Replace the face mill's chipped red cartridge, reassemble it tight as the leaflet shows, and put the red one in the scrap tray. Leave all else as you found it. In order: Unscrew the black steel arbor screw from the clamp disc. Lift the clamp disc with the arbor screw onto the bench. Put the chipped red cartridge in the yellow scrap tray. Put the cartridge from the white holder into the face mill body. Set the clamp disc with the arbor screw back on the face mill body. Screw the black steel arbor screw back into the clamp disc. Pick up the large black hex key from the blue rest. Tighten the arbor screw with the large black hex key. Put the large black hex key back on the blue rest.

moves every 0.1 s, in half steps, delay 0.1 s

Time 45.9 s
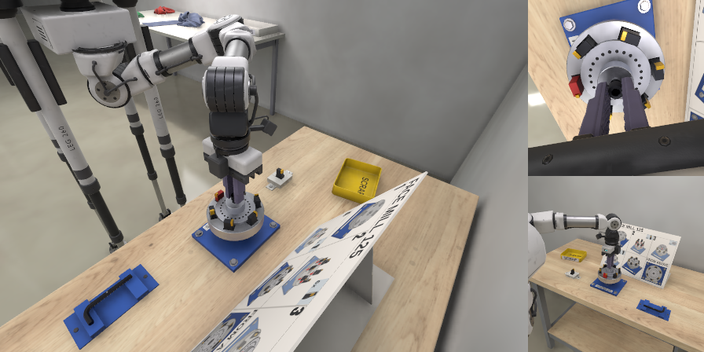C540 R489597347500600500582500443015e484541437

R500500500500494500500
hold
hold
R501500502500500500540
R501500502500500500540
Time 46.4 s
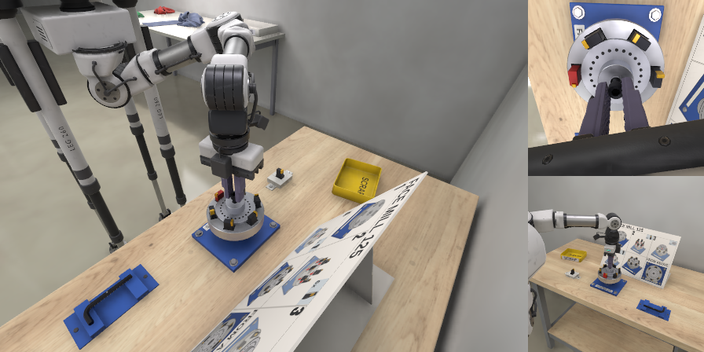C540 R489597347500600500590500456015e483540437

R500500500500500500540
R500500500500500500540
R500500500500500500533
hold
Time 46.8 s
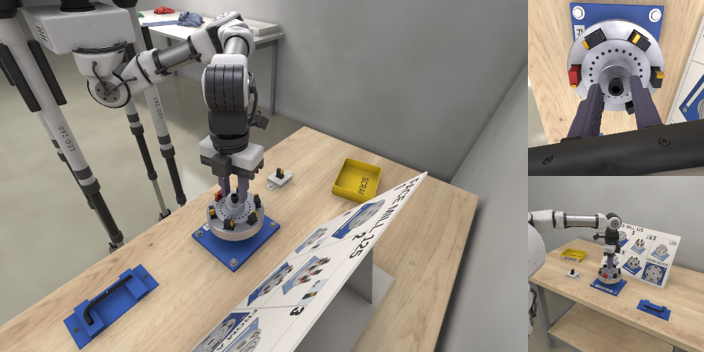C540 R489597347500600500590500456038e483540438

hold
hold
R500502500500506500500
R500502500499518498500
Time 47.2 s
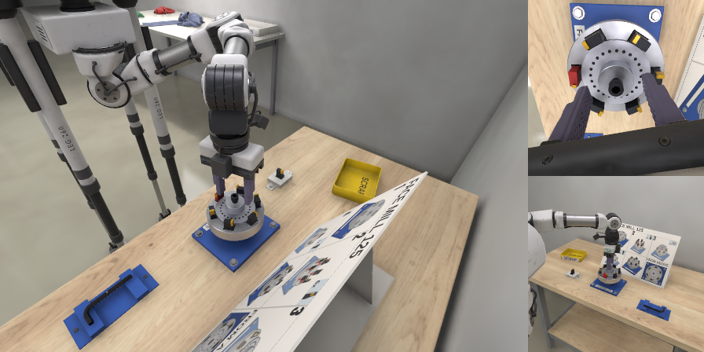C540 R489597347500600500590500456056e483540438

R500504500497536495500
R500506500494558490500
R500510500493578485500
R499512498496596481500
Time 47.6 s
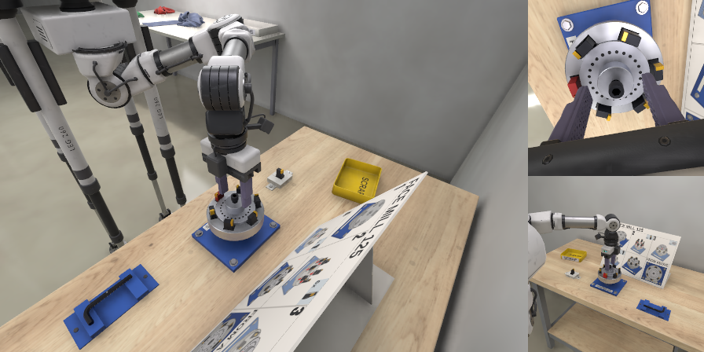C540 R489598347503600497577496437056e484541439

R499512498496604479500
R501512497499608475500
R502512499501608474500e505526527
R500514500504606472500e505526527
